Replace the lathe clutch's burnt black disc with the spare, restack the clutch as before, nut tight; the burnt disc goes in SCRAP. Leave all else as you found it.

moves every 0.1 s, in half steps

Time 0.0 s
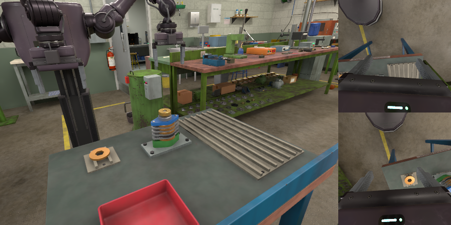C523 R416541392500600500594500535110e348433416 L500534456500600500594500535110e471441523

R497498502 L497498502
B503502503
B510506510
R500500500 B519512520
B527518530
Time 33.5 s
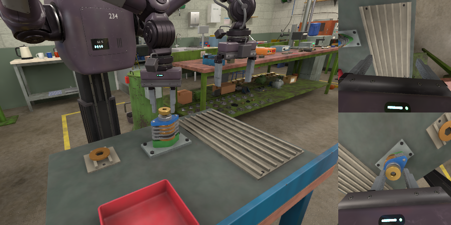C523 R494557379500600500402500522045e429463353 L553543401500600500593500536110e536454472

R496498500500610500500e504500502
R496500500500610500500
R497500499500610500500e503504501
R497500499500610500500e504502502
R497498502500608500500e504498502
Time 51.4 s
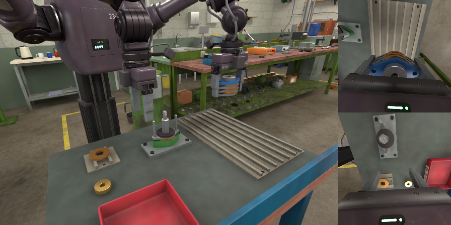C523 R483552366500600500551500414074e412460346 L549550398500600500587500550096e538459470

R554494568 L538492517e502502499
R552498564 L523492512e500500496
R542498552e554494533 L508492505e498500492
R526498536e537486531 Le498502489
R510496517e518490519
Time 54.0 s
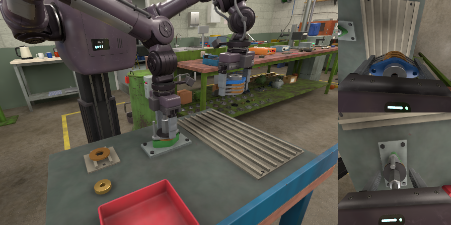C523 R495575379500600500551500414070e434470354 L553550400500600500587500550096e538459471

R497498502500500500460
R496498500500500500460
R496498500500500500460
hold
R496498500500500500460
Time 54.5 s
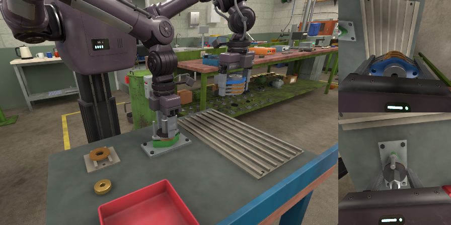C523 R495575379500600500551500414059e434470354 L553550400500600500587500550096e538460471

R496498500500500500490
R496498500500500500490
R497498502500500500490
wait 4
R496488500
R496472500
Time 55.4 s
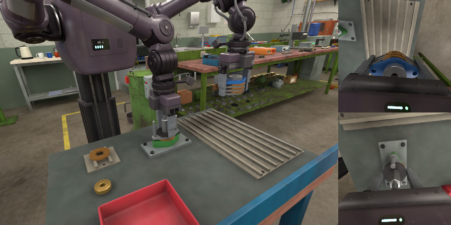C523 R495574379500600500551500414058e434470354 L553551400500600500587500550096e538460471

R496448500
R497426502
R496416500
R495418499e482456509
R494438482e481466504
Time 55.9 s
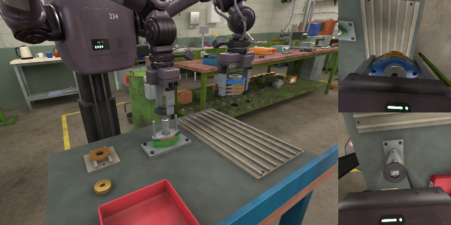C523 R495554379500600500551500414058e429460355 L553550400500600500587500550096e538459471

R493460460e479482496
R489482432e477494488
R488498409e475502482
R484504400e478506483
R484506400e483508487 L496492500
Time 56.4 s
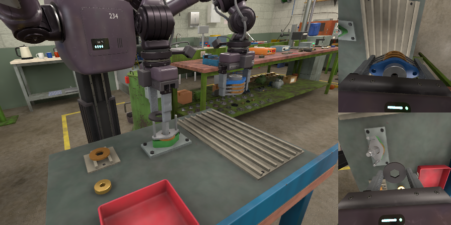C523 R493552356500600500551501414058e422457351 L553551400500600500587500550096e538459471

R486510403499500498500e488512488
R486518406
R486528406
R487534408
R485540409e512548486
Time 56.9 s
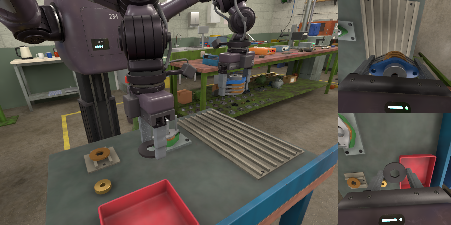C523 R490558333500600500551500414058e420462348 L553550400500600500587500550096e538459471

R487542412e517560485
R485540416e524556493
R487536424e529548501
R490526445e531544505
R493514465e524536505
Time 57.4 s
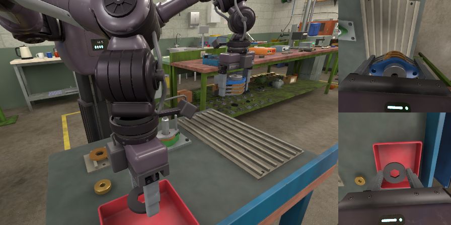C523 R488570310500600501551500414058e424475345 L553551400500600500587500550096e538459471

R495504484e519526505
Re515514505
hold
hold
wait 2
R495498503
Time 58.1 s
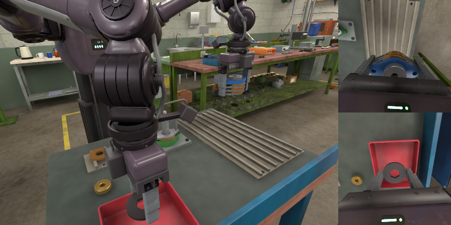C523 R488570308500600500551500414058e424477345 L553551400500600500587500550096e539459471

R494498506
hold
hold
hold
R497514499
R500534500
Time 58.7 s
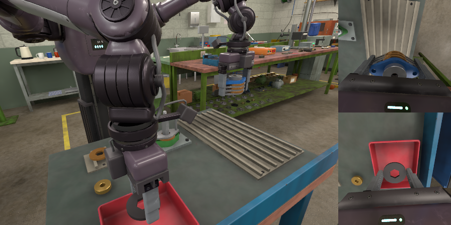C523 R488572308500600500551500414058e425478345 L553550400500600500587500550096e539459471

R500552500
R498560501
R495548503
R495528503500500500510e519536508
R494510501500500500507
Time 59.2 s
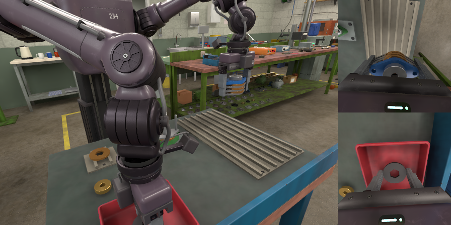C523 R488584308500600500551500414058e428487346 L553551400500600500587500550096e539459471

hold
R495498503
hold
hold
hold
hold
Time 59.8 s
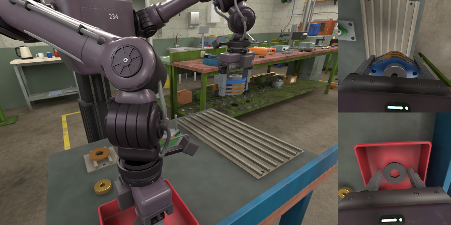C523 R488586308500600500551500414065e428488346 L553551400500600500587500550096e538460471

R495482503
R495464503
R495442503
R491430508
R478438525
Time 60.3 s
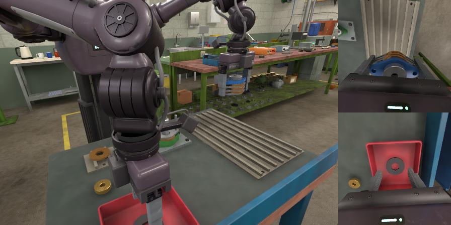C523 R488574308500600500551500414065e425481345 L553551400500600500587500550096e538460471

R460456547
R445476568
R434492581500500500513
R430500586
R433502587
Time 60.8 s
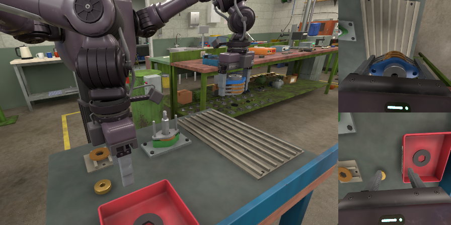C523 R472569329500600499551499414065e404474339 L553550400500600500587500550096e538460471

R434504588
R434504588
R433502587
R433502587
R434502584e462502499
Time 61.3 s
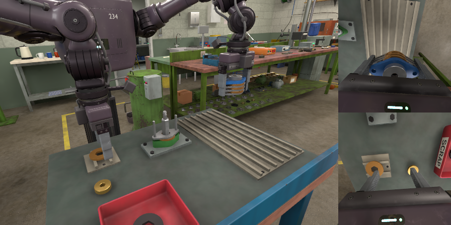C523 R455570353500600500551499414078e388476337 L553550400500600500587500550096e538460471

R439502578e472502500
R454502560e481502500
R470502539
R484500519
hold
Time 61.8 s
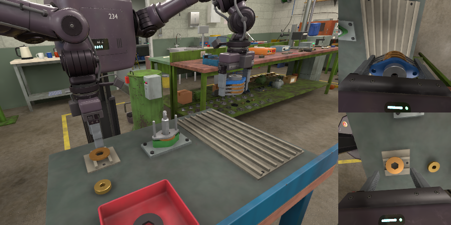C523 R446570364500600500551500414078e382476337 L553551400500600500587500550096e538460471

hold
hold
R498498504
hold
R497508502500504500496
R497524502500510500500
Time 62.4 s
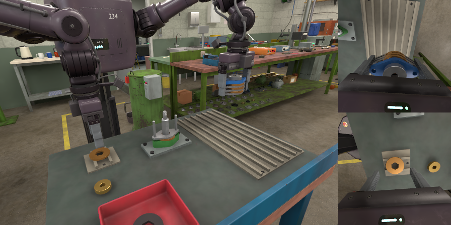C523 R446571364500600500550500413078e382477337 L553550400500600500587500550096e538460471

R498538501499512498500
R498548501499510498500
R497546502500508500500
R497530502
R498514501
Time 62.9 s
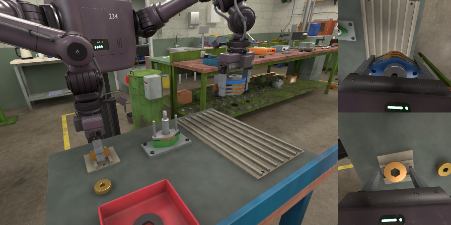C523 R446582364500600500542500409074e385482336 L553551400500600500587500550096e538460471

R497504502
hold
hold
R498498501500500500460
R498500501500500500460
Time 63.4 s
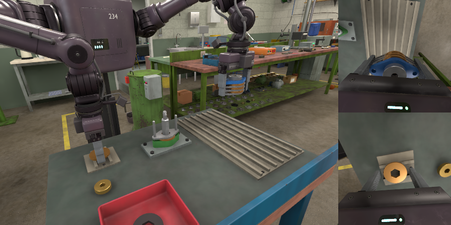C523 R446583364500600500542500409074e385483336 L553550400500600500587500550096e538460471

R498500501499500498460
R497498502499500498460
R497498502500500500490
R498498501500500500490
R498498501500500500490
hold
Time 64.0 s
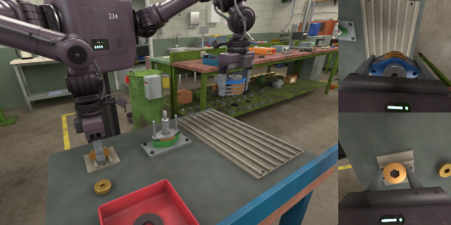C523 R446583364500600500542500409058e385483336 L553551400500600500587500550096e538460471

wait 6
R498498501
hold
hold
R498482501
R499462503
R509436507
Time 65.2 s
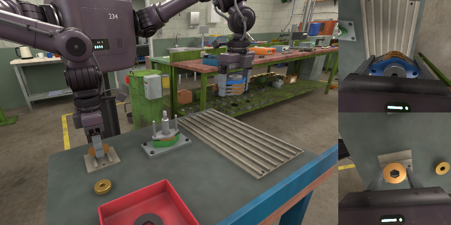C523 R446578364500600500542500409058e384481336 L553551400500600500587500550096e538460471

R525414511500498500500e519444508
R548414518500496500500e550426514
R569426526500494500500e573422521
R586438530500494500500e587438525
R591448532500494500500e591462527
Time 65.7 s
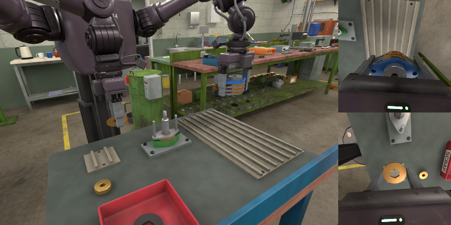C523 R464557370500600500546500411058e398464341 L553551400500600500587500550096e538460471

R594460532500494500500e592478529
R597472533499494498500e595486534
R598486535501494497500e595496539
R589496533
R568500524
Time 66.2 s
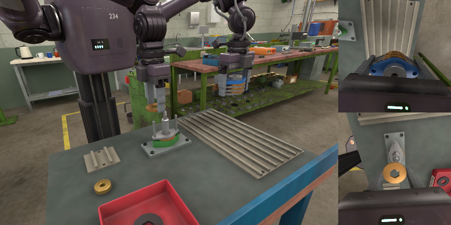C523 R489553377500600500550500413058e423460350 L553551400500600500587500550096e538460471

R544500516499498498500
R517500506
hold
hold
R496496500
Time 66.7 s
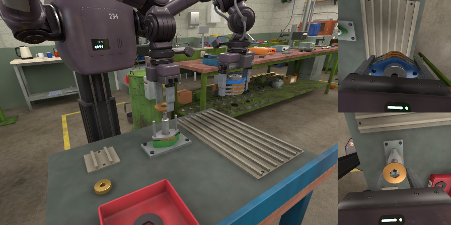C523 R495553379500600500551500414058e429461353 L553550400500600500587500550096e538459471

R497500502
R497510502
R496522500
R496530500
R496534500500498500500
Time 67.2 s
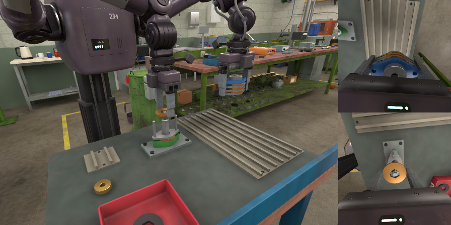C523 R496559380500600500551500414058e430463353 L553551400500600500587500550096e538460471

R496536500
R496536500
R497534502
R497536502
R497536502
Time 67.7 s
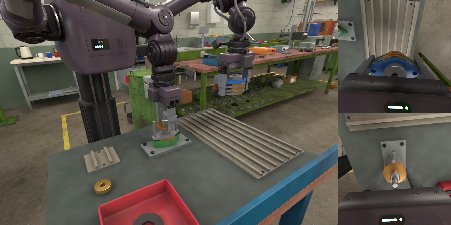C523 R495569379500600500552500414058e432469353 L553551400500600500587500550096e538460471

R497534502
R497526502
R497518502
hold
R497500502
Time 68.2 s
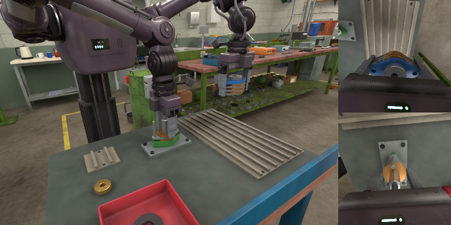C523 R495575379500600500552500414058e434473352 L553551400500600500587500550096e538459471

R497498502
hold
R497498502500500500512
hold
hold
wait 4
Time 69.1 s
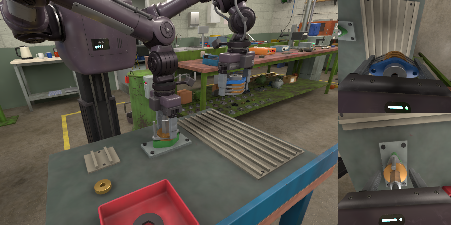C523 R496575380500600500552500414070e434473353 L553551400500600500587500550096e538460471

R496486500
R496468500
R496442500
R496424500
R496416500
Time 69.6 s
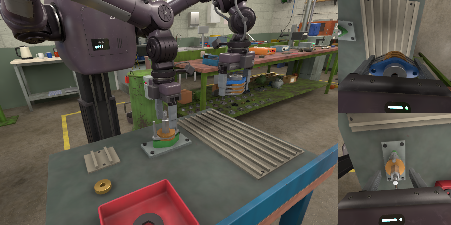C523 R496564379500600500552500414070e431467353 L553551400500600500587500550096e538460471

R492422498e482458506 L494490501
R481442484e474464499 L486492497
R469464463e463468492 L474492492
R451486441e449474484 L453494484
R438500428500500500486e438486474 L436494478
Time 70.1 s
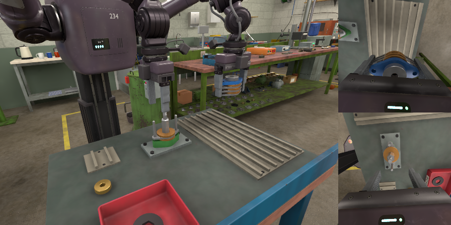C523 R490551372500600500552500414070e421457351 L548551398500600500587500550096e538459470

R433506423e436500471 L421496473
R435510422e437508472 L414496470
R436520424500502500500e441514475 L411498472
R438532428e447516478 L411498472
R443544432 L411498472
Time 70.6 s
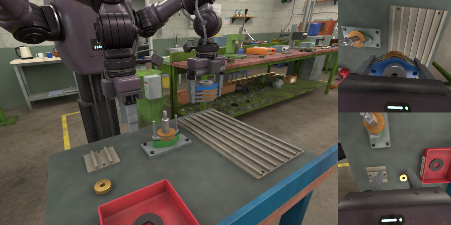C523 R472556350500600500551500414056e402459344 L525552390500600500587500550096e535459461

R449554437 L412496469
R452558443e467550476 L413498471e472502445
R455554448e469552479 L414498472e468500447
R466540462e477540486 L422496474e470504450
R478524478e487532489 L434494479e473504458
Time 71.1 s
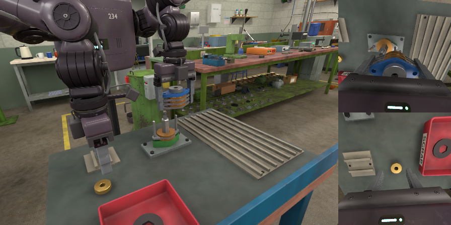C523 R460571335500600501551500414056e392469338 L502554381500600500587499550096e528460448

R490510492e497520495 L454494490e479502468
L472494496e486502480
L488494500e491502489
R500496504 Le494500494
hold
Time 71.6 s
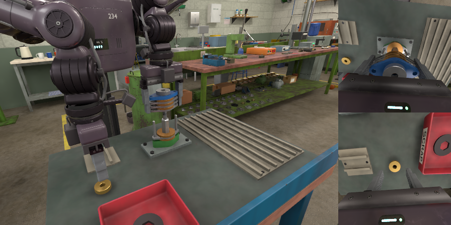C523 R459572333500600500551500414056e391472338 L495554379500600500587500550096e525461443

hold
hold
hold
R501498506
L503492505
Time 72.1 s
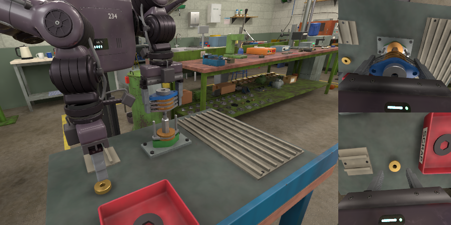C523 R459572333500600500551500414056e391472338 L495554379500600500587500550096e525461443

hold
hold
hold
L499500503
L500512504
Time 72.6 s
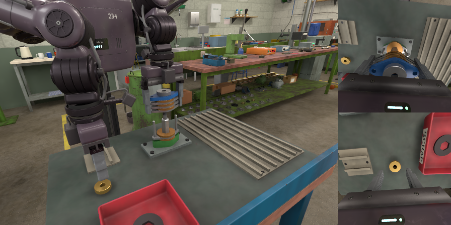C523 R459572334500600500551500414056e391472338 L495555379500600500587500550096e525461443

L500524504
L500528504
L499524503
L499518503
L498512504
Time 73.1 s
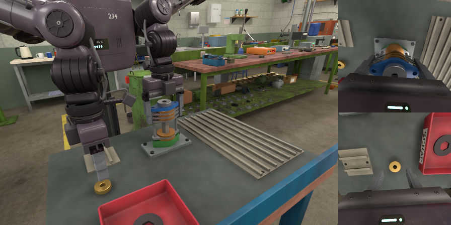C523 R459572334500600500551500414056e391472338 L495563379500600500587500550096e526466441

L500510504
L500502504
hold
L500492504
hold
R500500504500500500496 L500494504
R499514503 L499500503e494500494
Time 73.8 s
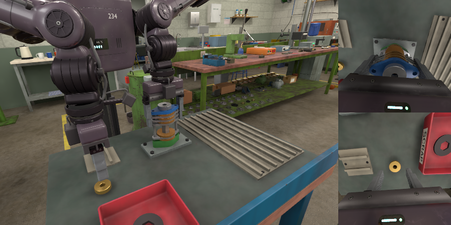C523 R459572334500600500551500414056e391472338 L495566379500600500587500550096e526467441

R497530502 L499508503e495504491
R496546500 L499514503e497510490
R498554501 L500516504e497514490
R499542503 L500518504e498514492
R499520503 L500516504e498512492
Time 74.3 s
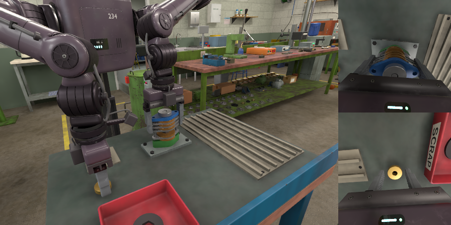C523 R459584333500600501551501414052e394477337 L495571379500600500587500550096e526470439

R498506504 L500510504e499512494
L500504504e496508493
L500498504e494500494
R500498504500502500460
R500498504500502500460
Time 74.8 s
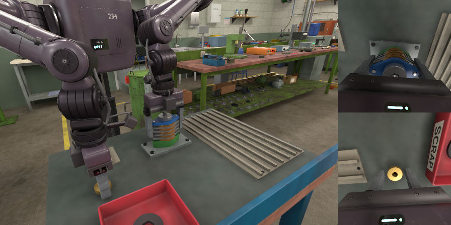C523 R458585333500600500550500414052e394478337 L495574379500600500587500550096e526471439

R499498503500500500460
R499498503500500500460
R499498503499500498490
R499498503497500499490
R499498503498500501490
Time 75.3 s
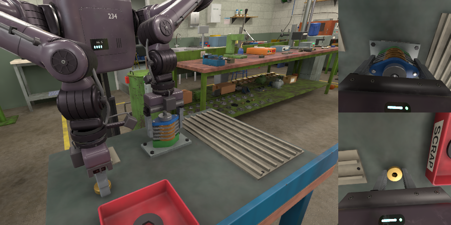C523 R458585333501600500550500414037e394478337 L495574379500600500587500550096e526471439

hold
hold
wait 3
L501500502500500500513
hold
hold
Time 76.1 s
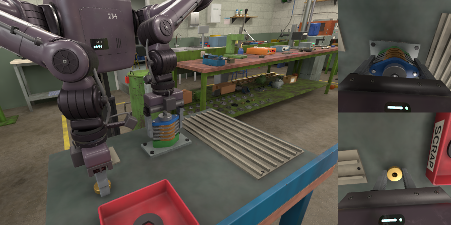C523 R458585333500600500550500414037e394478337 L495574379500600500587500550096e526471439

hold
hold
hold
L499492505
L499476505
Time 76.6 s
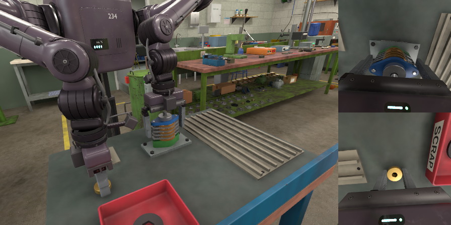C523 R458585333500600500550500414037e394478337 L495573379500600500587500550109e526471439

R499492503500496500500 L499450503
R499480503500492500500 L499424503
R500458504500486500500 L500414504e494454517
R501434506500478500500 L503420505e493458516
R508418514500474500500 L523438512e503468524
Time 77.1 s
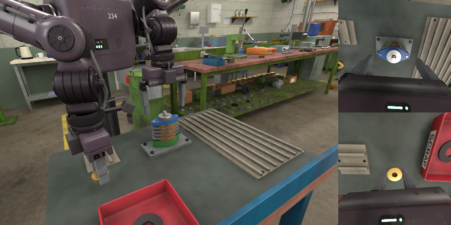C523 R459575334501600500562500421037e392474337 L496554379500600500587500550109e525461443

R518412526500470500500 L554460524
R532422542498468501500 L581476533
R547440558498466501500 L597486538
R553456569501464502500 L601492540e526496552
R555462572501464502500 L601494540e522496548
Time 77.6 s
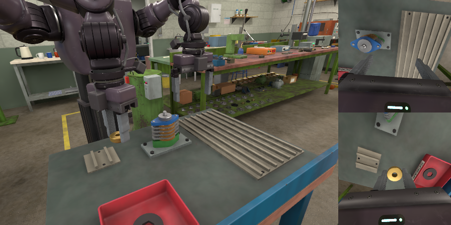C523 R470558348500600500584500445037e398464341 L520549388500600500587500550109e533458457

R556466574500464500500 L600492538e519500544
R554470575499464498500 L598492539e516502539
R557476576500464500500 L596492540e511500533
R558484577502466499500 L594492537e508502525
R556492574502468499500 L580494532e506504515
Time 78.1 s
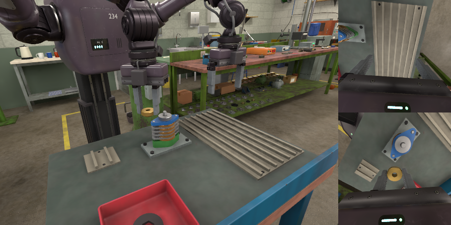C523 R485552366500600500596500473037e416458348 L545547397500600500587500550109e537458469

R553500569500468500500 L556496523e504502507
R544502558500472500500 L529496513
R527502542499476498500 L508496505
R511500522501482497500
R501500506
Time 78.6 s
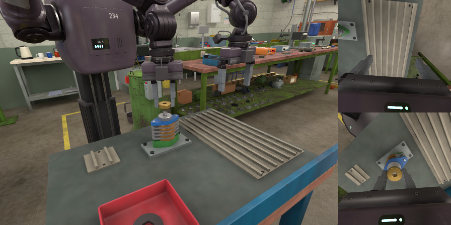C523 R496553380501600500600499499037e429458355 L554547401500600500587500550109e538458472

hold
hold
hold
hold
hold
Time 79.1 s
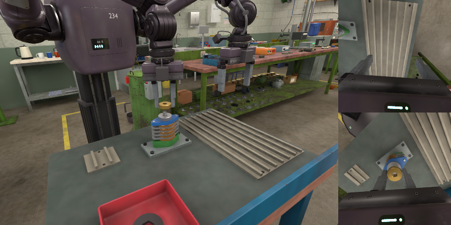C523 R496553380501600500600499498037e429458355 L554547400500600500587500550109e538458471

R495498499 L495498499
hold
hold
L496498500
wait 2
R496506500
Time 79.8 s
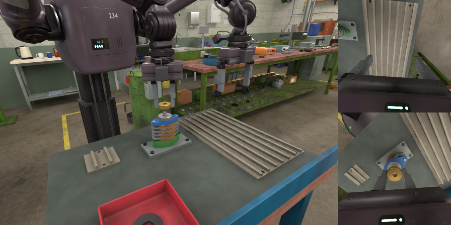C523 R495553379501600500600499498037e429458355 L553547400500600500587500550109e538458471

R496514500
R497518499
R497514499500506500500
R498508501500542500500
R498502501500582500500
